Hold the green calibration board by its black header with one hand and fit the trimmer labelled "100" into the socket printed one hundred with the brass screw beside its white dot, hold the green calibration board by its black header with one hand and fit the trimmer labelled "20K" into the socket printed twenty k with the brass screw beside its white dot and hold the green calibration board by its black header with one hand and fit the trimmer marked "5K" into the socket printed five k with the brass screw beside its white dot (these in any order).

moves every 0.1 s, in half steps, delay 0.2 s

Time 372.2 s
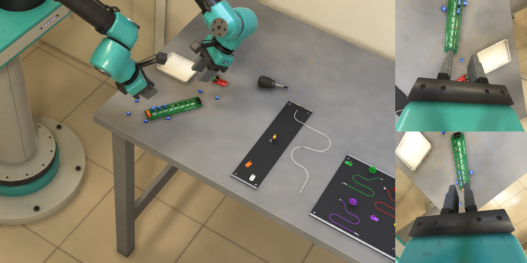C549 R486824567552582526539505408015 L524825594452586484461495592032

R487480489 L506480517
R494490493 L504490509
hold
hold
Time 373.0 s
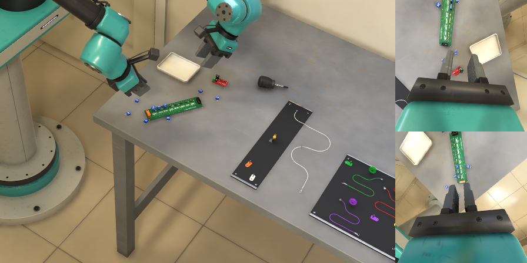C549 R484820565551582526539505408015 L525821597452586485461495592032

hold
hold
hold
hold
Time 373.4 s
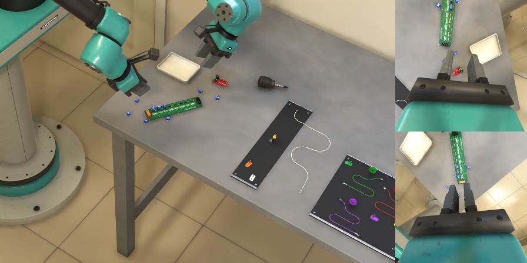C549 R484820565551582526539505408015 L525821597452586485461495592032

done
